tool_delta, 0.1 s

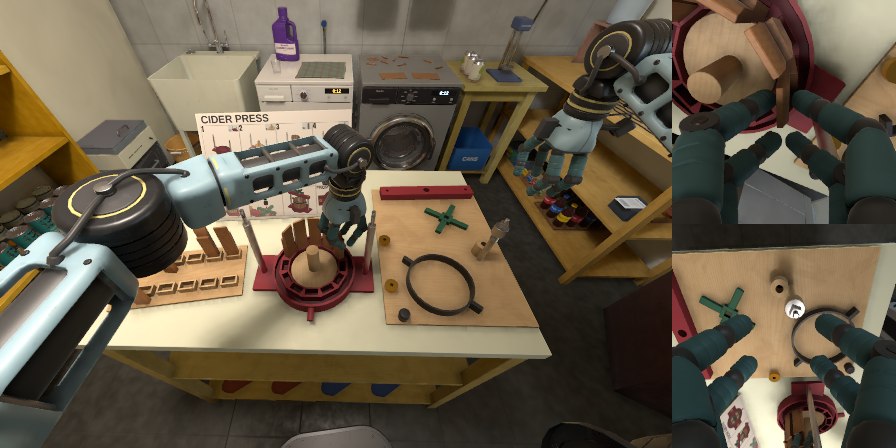R 396 323 412, -1 100 -1, -5 -1 -100, 45, tips 19 -30 131, 19 30 131, -19 30 131, -19 -30 131. L 14 454 371, -2 100 -1, 88 2 47, 10, tips 19 13 131, 19 -13 132, -19 -9 130, -19 9 130. Base. Head -6 48. Camera 1427, 0 74 67, 100 0 0

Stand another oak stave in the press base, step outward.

R500500500500500500499t500499500i500500500m500500500r500500500 L500500500500500500504t500503500i500497500m500495500r500505500 B500500500
